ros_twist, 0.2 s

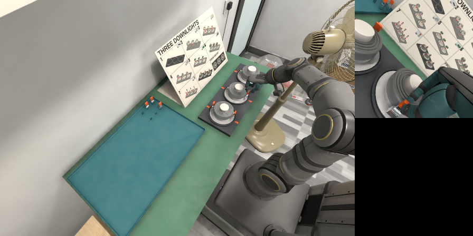R 293 -292 79, 4 0 -100, 100 -3 4, 0, tips 14 31 104, 14 45 105, 6 37 53. Base. Camera 238 287 688, 34 -38 -86, -80 -60 -5

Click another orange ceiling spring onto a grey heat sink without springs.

twist: {linear: {x: 0.000, y: 0.000, z: 0.000}, angular: {x: 0.00, y: 0.00, z: 0.00}}
gripper: {position: 0.000}
thumb: {thumb_x: 0.000, thumb_y: 0.000, thumb_z: 0.000}
index: {index_x: 0.000, index_y: 0.000, index_z: 0.000}
middle: {middle_x: 0.000, middle_y: 0.000, middle_z: 0.000}
cmd_vel: {linear: {x: 0.000, y: 0.000}, angular: {z: 0.00}}
